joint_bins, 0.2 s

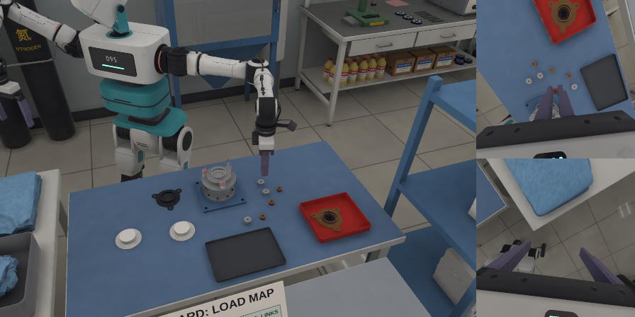R joints -27 130 23 115 -61 68 -144, 395 -321 226, 0 0 -100, 0 -100 0, 128. L joints 97 100 -91 80 87 -96 -89, 289 674 181, 0 2 -100, 94 35 1, 14. Torso joints 389. Base. Camera 1271 948 1068, -72 -27 -63, -35 94 0

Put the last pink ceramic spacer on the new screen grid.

128 128 128 128 128 128 128 255 142 147 121 174 128 121 181 0 129 128 128 128
